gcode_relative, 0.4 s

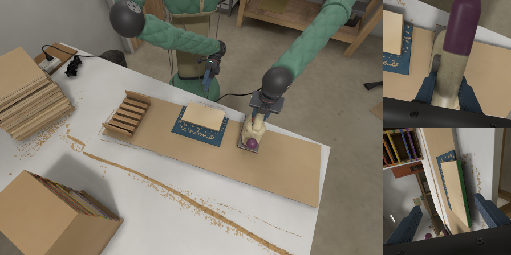R 628 26 897, 84 -40 -38, -34 16 -93, 90. L 891 215 986, 0 0 -100, 42 91 0, 34. Base. Camera 1306 -76 1669, -49 1 -87, 8 100 -3

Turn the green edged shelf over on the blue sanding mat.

T1 G91 G1 X57.7 Y8.4 Z-33.4 A-1.1 B-3.4 C-0.5 S90.1
T2 G91 G1 X0.0 Y0.4 Z-0.1 A0.0 B0.0 C0.0 S24.4
